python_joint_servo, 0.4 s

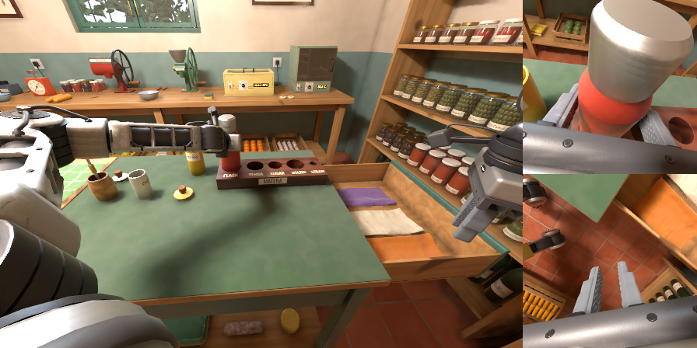R joints 114 24 -107 85 112 -87 -32, 481 -97 981, 0 -2 -100, 100 -2 0, 22. L joints 101 77 -114 103 26 -55 -94, 551 501 937, 74 46 -49, 52 -85 -1, 69. Torso joints 344. Base. Head 35 34. Camera 112 51 1235, 67 48 -57, 58 -81 0
right.servo_j([1.982, 0.413, -1.864, 1.478, 1.947, -1.513, -0.559])
right.gripper.move(0.022)
left.servo_j([1.758, 1.344, -1.984, 1.798, 0.447, -0.959, -1.644])
left.gripper.move(0.069)
torso.move(0.344)
base.move(0.000, 0.000, 0.000)
head.move(0.619, 0.601)

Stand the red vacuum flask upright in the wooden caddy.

left.gripper.move(0.086)
